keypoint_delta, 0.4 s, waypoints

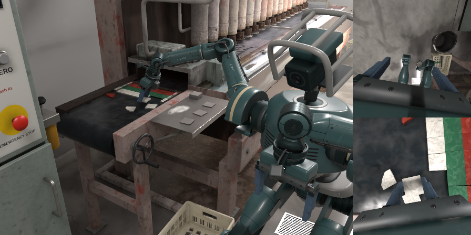R -172 594 1430, -39 90 18, 43 1 90, 46. L 230 503 574, 0 100 0, -68 0 73, 110. Base. Camera 1433, -1 44 90, 100 2 0

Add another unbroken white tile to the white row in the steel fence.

R517500541502501521512501505 L500500500
